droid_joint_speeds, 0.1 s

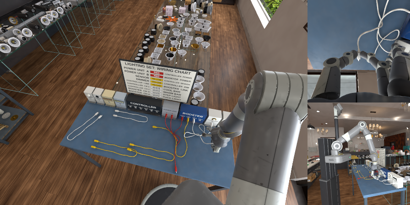R joints -36 47 -13 120 -135 -13 131, 485 188 87, 9 2 -100, 78 63 8, 5, tips 0 -15 175, 30 100 175, 0 13 177, -30 100 175. Torso joints 930. Base. Head 48 54. Camera -12 211 969, 39 44 -81, 75 -67 0

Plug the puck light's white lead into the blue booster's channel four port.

[0.68, -0.02, 0.75, 0.02, -0.38, 0.39, -1.08, 1.00, 0.000, 0.000, 0.000, 0.000, 0.000, 0.000, 0.000, 0.000, 0.000, 0.000, 0.000, 0.000, 0.000, 0.000, 0.000, 0.00, 0.00, 0.00]
